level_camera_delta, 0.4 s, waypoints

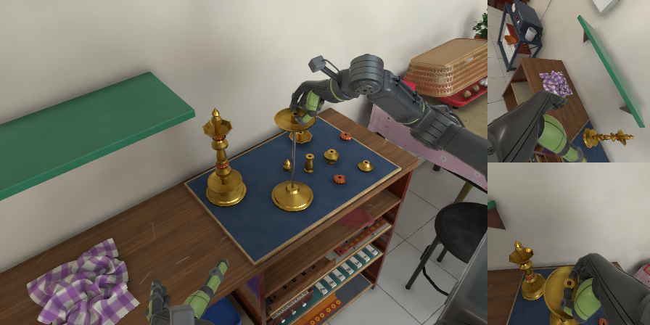R 91 544 770, -52 85 -9, -18 -1 98, 7, tips 17 32 107, 18 64 108, 6 45 63, -10 43 56, -22 42 51. L -116 509 313, 6 24 97, 91 -41 4, 96, tips 15 12 123, 21 -106 124, 4 -106 125, -13 -107 122, -28 -104 102. Base. Camera 841, -4 66 75, 100 6 0

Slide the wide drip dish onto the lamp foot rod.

R500656500500500500493t502515491i503484491r500500500l500500500 L500500500500500500500 B500500500
